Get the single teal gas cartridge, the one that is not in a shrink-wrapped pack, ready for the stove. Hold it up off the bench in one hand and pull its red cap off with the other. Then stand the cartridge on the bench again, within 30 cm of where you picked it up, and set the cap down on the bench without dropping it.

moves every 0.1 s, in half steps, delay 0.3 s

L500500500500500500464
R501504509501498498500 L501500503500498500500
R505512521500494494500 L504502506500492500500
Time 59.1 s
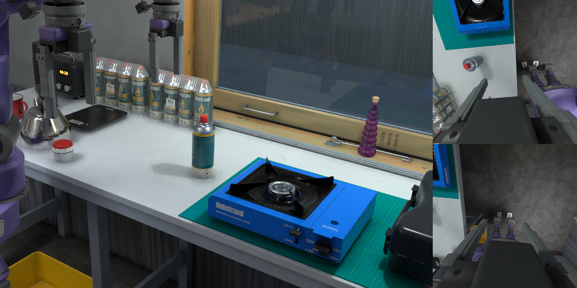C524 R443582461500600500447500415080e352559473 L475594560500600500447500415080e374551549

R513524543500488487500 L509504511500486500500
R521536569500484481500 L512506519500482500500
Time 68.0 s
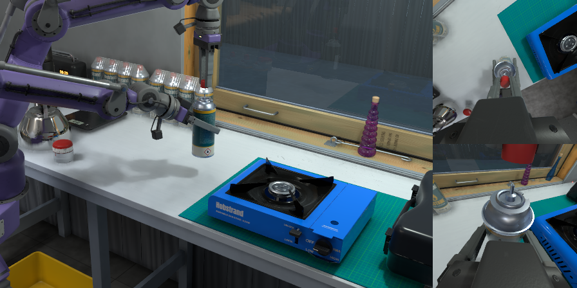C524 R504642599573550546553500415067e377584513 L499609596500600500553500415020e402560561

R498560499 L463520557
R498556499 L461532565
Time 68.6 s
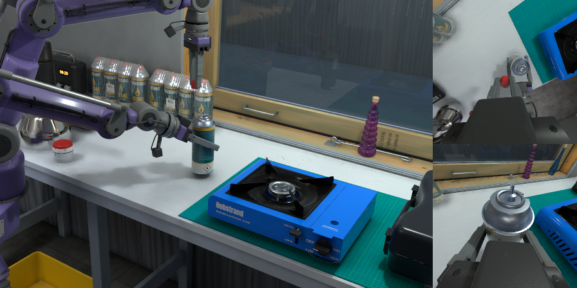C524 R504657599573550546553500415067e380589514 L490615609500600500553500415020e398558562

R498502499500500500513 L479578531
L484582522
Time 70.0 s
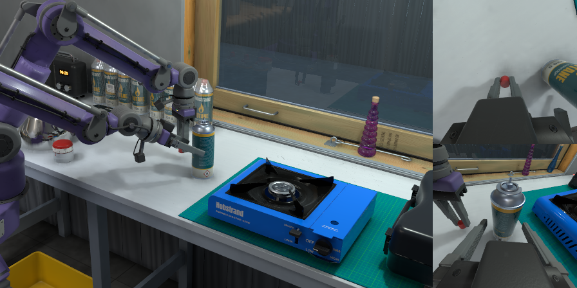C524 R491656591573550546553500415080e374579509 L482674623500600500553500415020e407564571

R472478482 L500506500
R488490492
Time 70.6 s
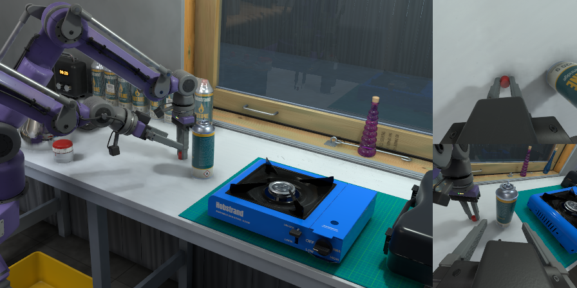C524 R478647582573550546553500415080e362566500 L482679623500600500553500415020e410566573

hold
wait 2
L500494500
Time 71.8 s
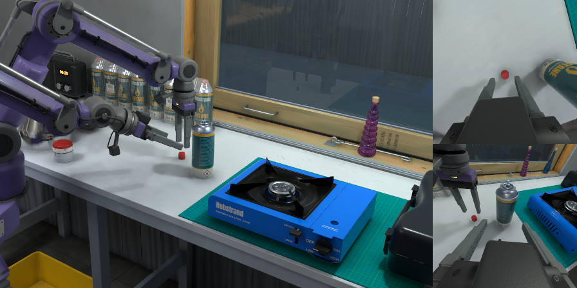C524 R478647583573550546553500415080e362566500 L482665623500600500553500415044e404562570

L500486500
hold
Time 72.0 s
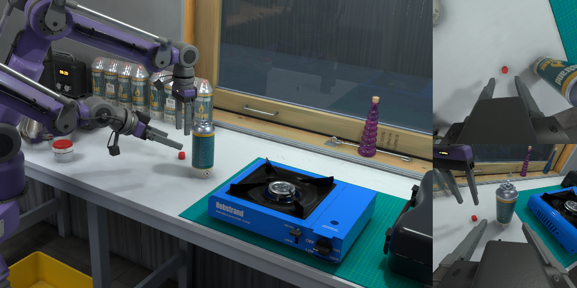C524 R478647583573550546553500415080e362566500 L482655623500600500553500415044e401560568

hold
hold
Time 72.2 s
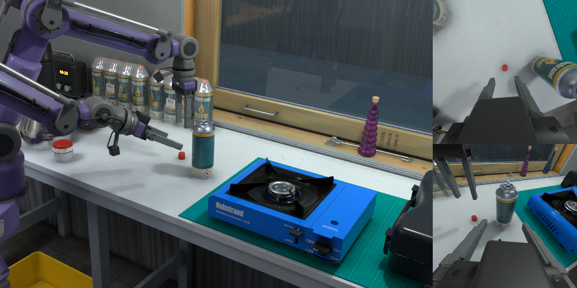C524 R478647583573550546553500415080e362566500 L482651623500600500553500415044e400559567

hold
hold
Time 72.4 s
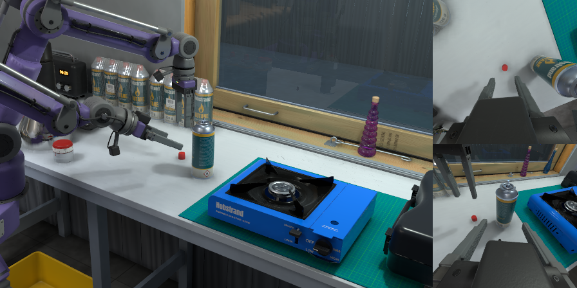C524 R478647583573550546553500415080e362566500 L482650623500600500553500415044e400559567

hold
hold
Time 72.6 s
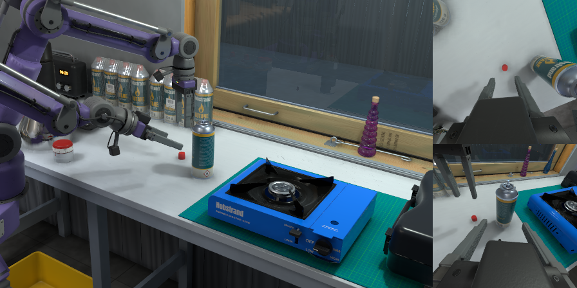C524 R478647583573550546553500415080e362566500 L482650623500600500553500415044e400559567

hold
hold
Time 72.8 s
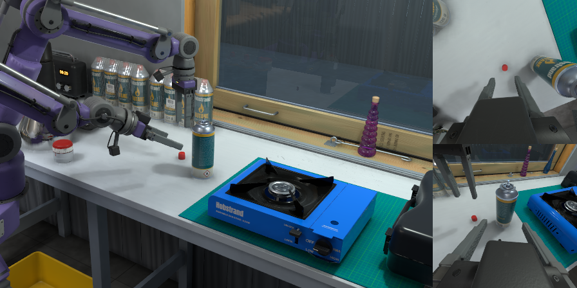C524 R478647583573550546553500415080e362566500 L482650623500600500553500415044e400559567

hold
hold
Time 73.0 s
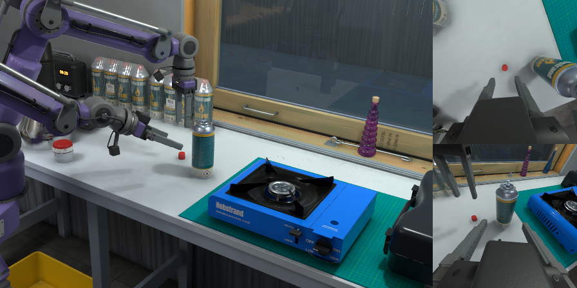C524 R478647583573550546553500415080e362566500 L482650623500600500553500415044e400559567

done
